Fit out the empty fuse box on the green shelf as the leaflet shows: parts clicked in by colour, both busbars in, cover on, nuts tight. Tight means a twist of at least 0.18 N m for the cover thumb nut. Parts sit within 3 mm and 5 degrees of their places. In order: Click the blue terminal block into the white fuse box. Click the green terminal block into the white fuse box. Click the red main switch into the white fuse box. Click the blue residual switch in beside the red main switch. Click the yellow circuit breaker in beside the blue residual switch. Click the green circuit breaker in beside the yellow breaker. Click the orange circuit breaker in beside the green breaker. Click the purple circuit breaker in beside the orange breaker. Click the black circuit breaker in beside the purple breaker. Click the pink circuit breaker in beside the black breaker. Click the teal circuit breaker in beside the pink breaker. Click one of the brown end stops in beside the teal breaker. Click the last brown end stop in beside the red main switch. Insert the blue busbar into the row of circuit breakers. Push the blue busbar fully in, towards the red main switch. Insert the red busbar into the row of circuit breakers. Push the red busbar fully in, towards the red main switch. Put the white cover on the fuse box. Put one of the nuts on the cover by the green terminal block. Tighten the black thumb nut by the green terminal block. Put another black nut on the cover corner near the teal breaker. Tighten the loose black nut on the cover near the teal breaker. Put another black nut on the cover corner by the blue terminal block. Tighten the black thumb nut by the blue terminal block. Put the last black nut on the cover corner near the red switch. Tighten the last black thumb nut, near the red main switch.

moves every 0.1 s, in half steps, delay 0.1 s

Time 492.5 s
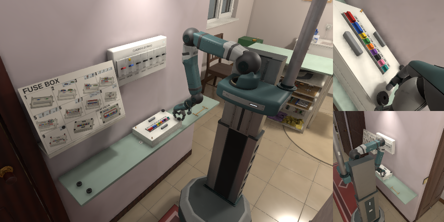C534 R526717549506599515412498547022t515522624i515574625m506543574e531580541

R480504468527466489500
R479504472515484495500
R480502476
hold
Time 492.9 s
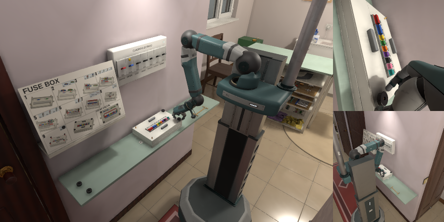C534 R526717548507594534403498524022t515521624i515573625m506543574e529583539

hold
Rt500504500i500495500
hold
Rt500504500i500495500
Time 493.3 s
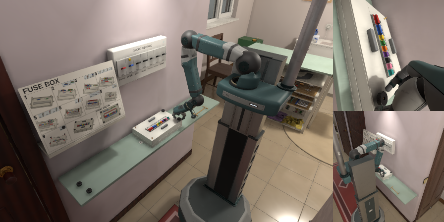C534 R526717548507594534403498524019t515523624i515570625m506543574e529583539

Rt500504500i500495500
Ri500495500
Rt500504500i500495500
Rt500498500i500495500
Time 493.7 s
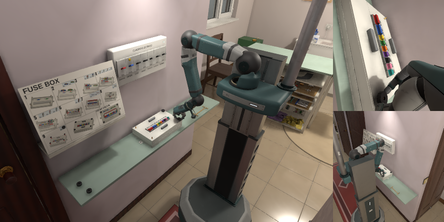C534 R526717548507594534403498524012t515527624i515565626m506543574e529583539

Rt501504499i501495499
Rt501516496i502485495m500500498
Rt502526491i504476490m500500497
Rt503528490i505474489m500500497
Rt502521493i503481492m500500497
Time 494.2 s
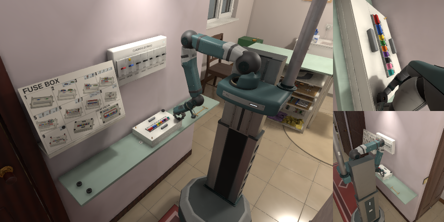C534 R526717548507594534403498524009t515529624i515562625m506543572e529583539

Rt501512497i502488496m500500497
Rt501511497i502489496m500500497
R480502476496506499500m500500497
R480502478489516502500m500500497
R481500480483524505500
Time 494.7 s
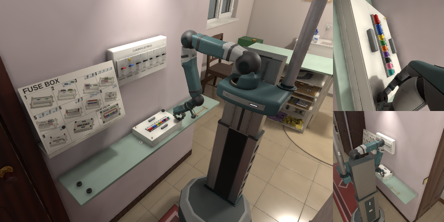C534 R526717548507594533403498525010t515528624i515563625m506544568e529583540

R481500480480530506500t502512497i502489497m500500497
R481502480480534508500
R481502482480536510500
R481502482482534511500m500501498
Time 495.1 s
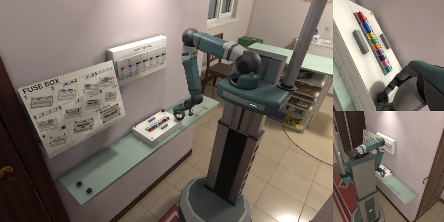C534 R526717548506598517410498544010t514528624i516563625m507544564e531580541

R481502480484532511500
R481502480488524508500
Rt503513497i501487496
Rt504514496i502485495
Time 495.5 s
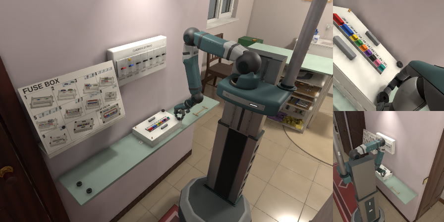C534 R526717549500600504422498563010t514528624i516563625m507545562e532580543

Rt503512497i502488496
hold
R480502478498508502500
R482502478493520507500i501489497
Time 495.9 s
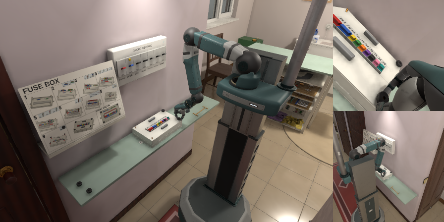C534 R526717549500600503422498563010t515528624i516563625m507545562e533580543

R482502478489526512500
R482502478487530514500
R481502480487530514500
R483504480489530514500
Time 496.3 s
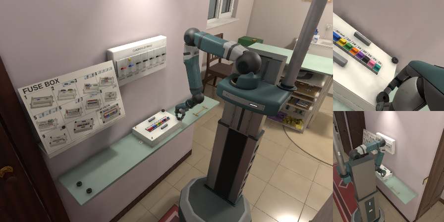C534 R527717549492600496434498575010t515528624i515563625m507545562e533581544

R484504479491528517500
R484502479491526515500t503515496i503486495
R484504479491526515500t503518495i503483494
R484504479493526517500t504520494i503480493
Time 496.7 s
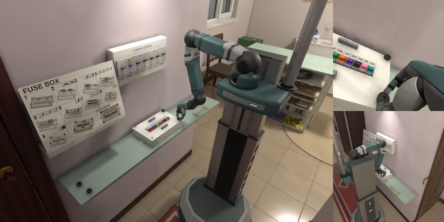C534 R527717549479597490450498587010t515528624i516563625m507545562e534583545

R482504478495520513500t504523492i503478491
Rt505525491i504476490
R480502478t505527490i504474489
Rt505526490
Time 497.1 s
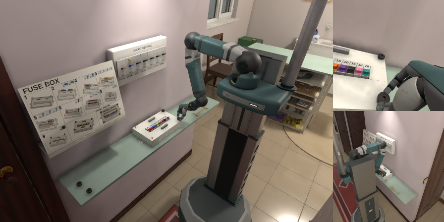C534 R527717549468594489462498592009t514529624i518562625m507545562e535587546

hold
Rt502513496i497485494
Rt500499500i499500500
Rt500498500i501502500
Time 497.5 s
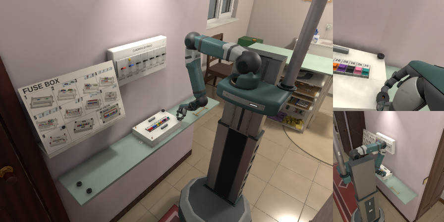C534 R527717549468594489462498592009t515529624i522562625m507545562e535587547

Rt500497500i501504500
Rt500494500i500507500m500499503
Rt501493500i497508500m500499507
Rt501496500i497506500m500499509
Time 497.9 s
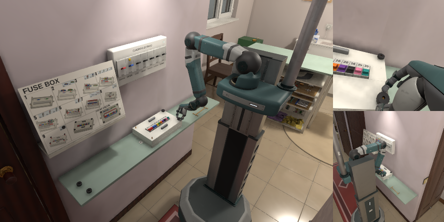C534 R527717549468594489462498592015t514525624i522566625m507544563e535586547

Ri496503500
Ri496501500m500500505
hold
R476502477506492491500i498500500
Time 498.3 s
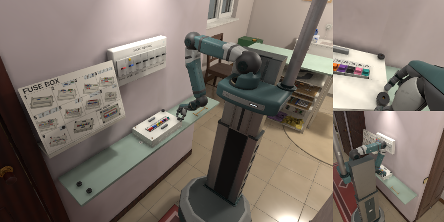C534 R527717549468594489462498592022t515521624i517572626m507543572e535586546

R472502476512472478500
R470500476519456467500
R472498474523452466500
R473500472524452470500
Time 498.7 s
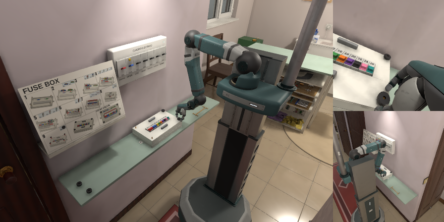C534 R527717549483598492445497583022t515521624i515572626m507543574e534583545

R473502472525452474500
R473502470529450477500
R475502469530452479500
R478502467532452480500
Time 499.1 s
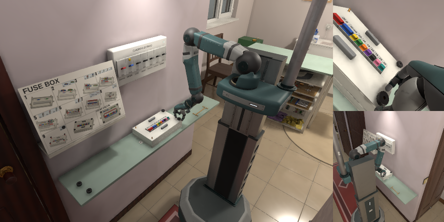C534 R526717549502600508418497557022t515521624i515572626m507543574e532580542

R480502468536450483500
R479504470531462488500
R479504472515482495500
hold
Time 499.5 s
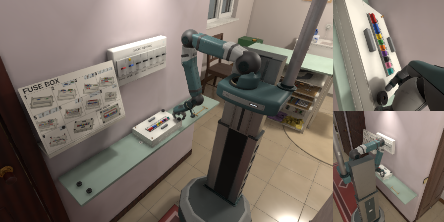C534 R526717548507594532403498526022t515521624i515572626m507543574e529582540

hold
Rt500504501i500495500
hold
Rt500504500i500494500
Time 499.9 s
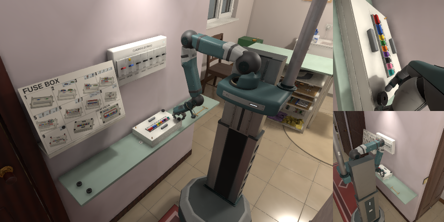C534 R526717548507594534403498524019t515523624i515570626m507543574e529583539

Rt500505500i500494500
Rt500505500i500494500
Rt500504500i500494500
Rt500501500i500498500
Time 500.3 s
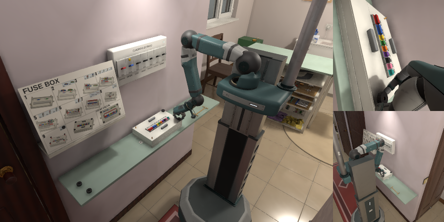C534 R526717548507594534403498524012t515527625i515564626m507543574e529583539

Rt501511497i502489496m500500499
Rt502522493i504479492m500500497
Rt503529489i505473488
Rm500500497
Rt503529489i504473488m500500497
Rm500500497
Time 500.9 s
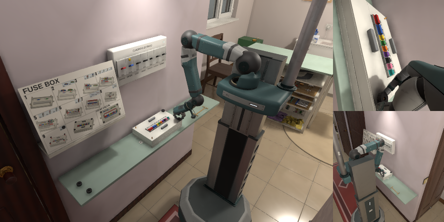C534 R526717548507594534403498524008t515529624i515562625m507543570e529583539

Ri505473488m500500497
R480502476500502498500
R480502478494510501500t504528489m500500497
R481500480487520504500
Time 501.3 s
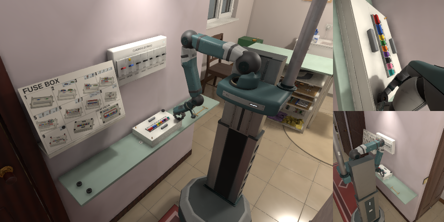C534 R526717548507594533403499525008t514529624i515561625m507544567e529583539

R481500482480528506500
R481500482478532508500m500501498
R483500482480534510500
R483500482482534511500
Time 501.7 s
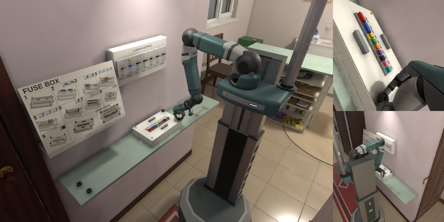C534 R526717548506598517410498544009t513529624i515561625m507544564e531581541

R483500482482534511500
R483502482486530510500
R483502480493518507500t508529489m500501499
R482502478498508502500
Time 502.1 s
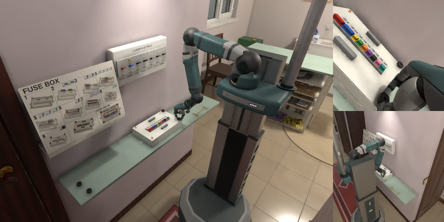C534 R526717548500600504422498562009t512529624i515561625m507545563e532580542

R482502478
hold
R482502478500504500500
R483502480495514503500
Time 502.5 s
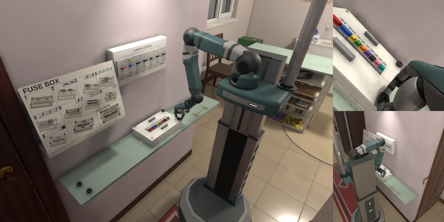C534 R526717548500600503423498563010t512529624i515562625m507546563e532580542

R483502480490524508500
R485502481488530512500
R485502481487530514500
R485502481489530516500t510529489
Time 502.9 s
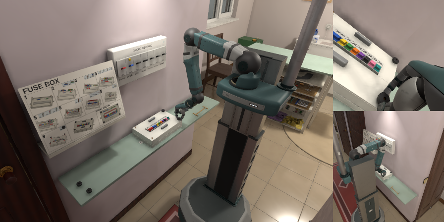C534 R526717549492600496434498575010t512529624i515562625m507546563e533581544

R485502481489530516500
R485502481489530516500
R485504481491528517500
R488504479493526517500
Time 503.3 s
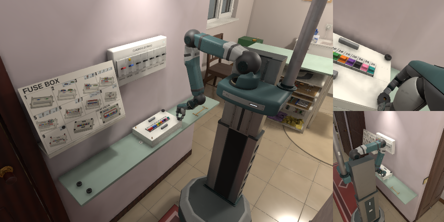C534 R526717549478597490450498587010t511529624i515562625m507546563e534583545

R488504479493524515500
R486504479496516509500t513529489
hold
hold
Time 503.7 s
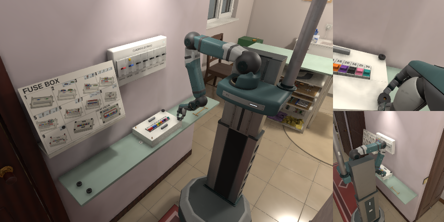C534 R527717549468594489461497592009t511529624i516562625m507546563e535586546

Rt511522493i503479492
Rt504508498i501493498
Rt500499500i500501500
Rt500497500i500503500
R481502480t500495500i500504500
Rt503491500i500508499m500498504
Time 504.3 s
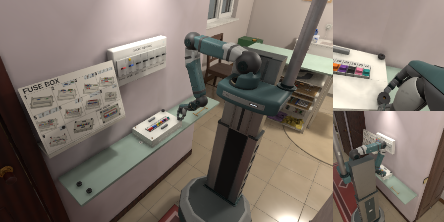C534 R527717549468594489462498592014t511527624i515566626m507545563e535587546

Rt503494500m500499506
Rt504497501i500504500m499500506
Rt502500500m499500506
Rm500500505
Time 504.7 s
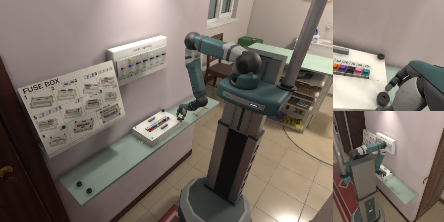C534 R527717549468594489462498592023t514520624i515573625m506544569e535587546

R478502477503498496500m500499504
R474502477509482483500m500500502
R472500476516462470500m500500502
R470500476521452465500m500500501
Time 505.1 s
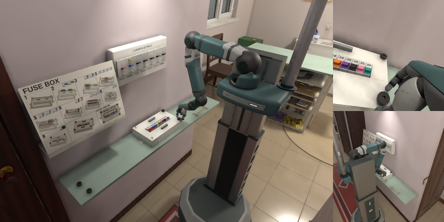C534 R527717549476597490453497588022t514521624i515573626m506544573e535585546

R472500474523452468500
R473500472526452472500
R473502470527452475500
R475502469529452477500
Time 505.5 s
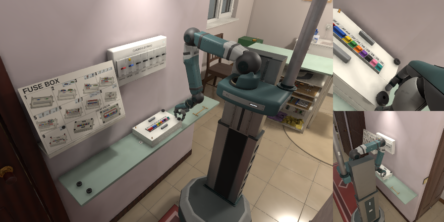C534 R527717549499600503424498565022t514521624i515573626m506544574e533580543

R475502469532452480500
R478502467536450483500
R480504468536454484500
R479504470522472490500
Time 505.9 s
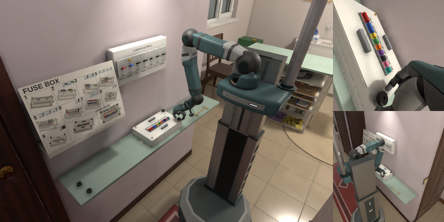C534 R526717548507596527405498532022t515521624i515573626m506544574e530581540

hold
hold
R480502476502502500500
hold
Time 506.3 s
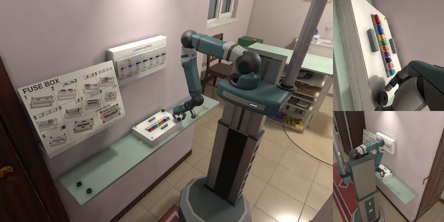C534 R526717548507594534403499524022t515521624i515573626m506544574e529583539

hold
Rt501504501i500495500
hold
Rt501505500i500494500
Rt500506500i500494500
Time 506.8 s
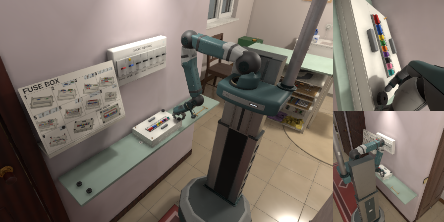C534 R526717548507594534403498524018t515524625i516569626m506544574e529583539

Rt500506500i500494500
Rt500500499i500494500
Rt500502499i500498499
Rt501513496i502488496m500500499
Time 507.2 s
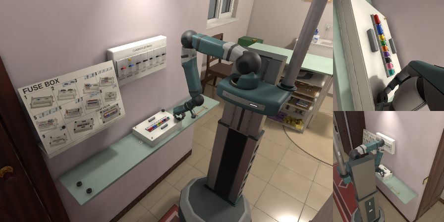C534 R526717548507594534403498524013t515526625i515564626m506544574e529583539

Rt502524493i503479492m500500497
Rt503530489i504473488
Rm500500497
Rm500500497
Rt505529489m500500497
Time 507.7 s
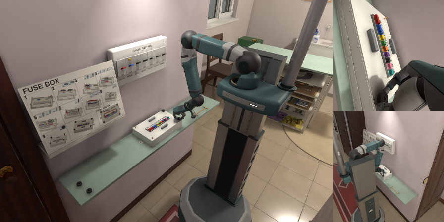C534 R526717548507594534403498524009t514529624i520561625m506544571e529583539

Rm500500497
R481502474500502498500
R480502476494510501500t505529489m500500497
R480500478485520503500
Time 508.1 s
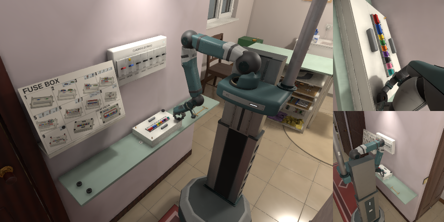C534 R526717548507594533403498525009t515529624i521561625m506544567e529583540

R481500480481528504500t506529489m500500497
R481500480478532508500
R481500480478534510500
R481500482480534510500t508526491i498477490m500501498
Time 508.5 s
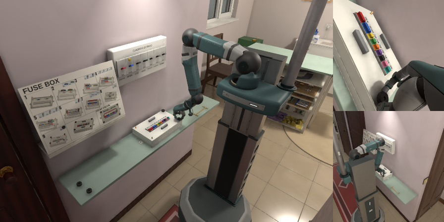C534 R526717548506598517410498544008t513529624i521561625m506544564e531581541

R481502482482532511500t509523492i498480491
R481502482486528510500t508515496i496487495
R481500480493518505500
R483500480498508502500t508517495i499485495
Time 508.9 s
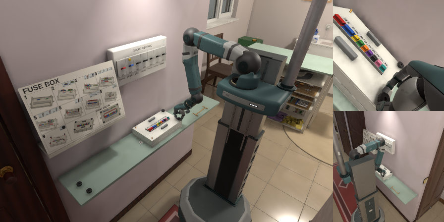C534 R526717548501600504422498562009t515529624i518562625m506545562e532580542

Rt508521493i501482493
Rt507524492i502480492
R482502478500504500500t506527490i503476490
R481502480495514503500t506528489i504475489
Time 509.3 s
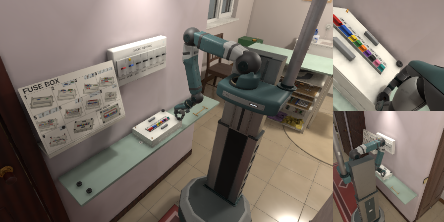C534 R526717548500600503422498563009t517529624i515562625m506545562e532580542

R483502482490524508500t507528489
R485502483489530512500
R483502480489530514500i502474489
R483502480489530514500
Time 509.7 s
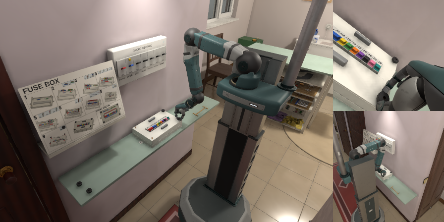C534 R527717549492600496434498575008t516530624i520562625m506545562e533581544

R483502480489530516500
R485502481491528517500t511528489i505475490
R485502481491528515500
R487504481491526517500
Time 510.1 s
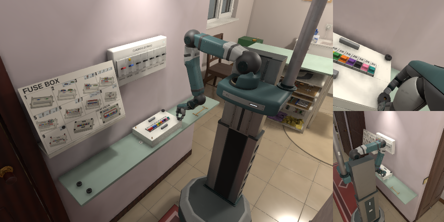C534 R526717548479597491450497586008t512530624i515562625m506545562e534583545

R487504481493524515500
R485502481496516509500
hold
hold
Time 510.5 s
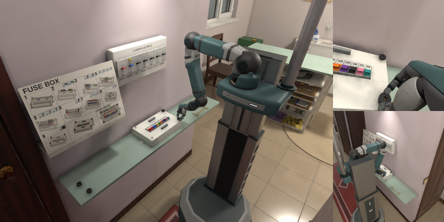C534 R526717548468594489461498592008t511530624i515562625m506545562e534586546

Rt512521493i503480493
Rt504507498i500493498
R483502482500504500500t500499500i500501500
Rt500497500i500503500
Rt501495500i500505500
Rt503491500i500509499m500499505
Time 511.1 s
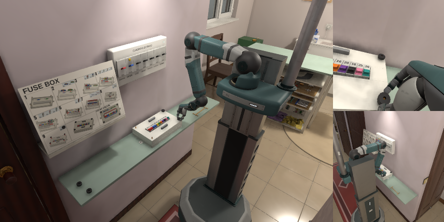C534 R527717549468594489462498592013t510527624i515565626m506545562e535586546

Rt504493501m500499508
Rt503497501i500504500m500499509
Rt502500500m500500506
Rt501501500m500500504
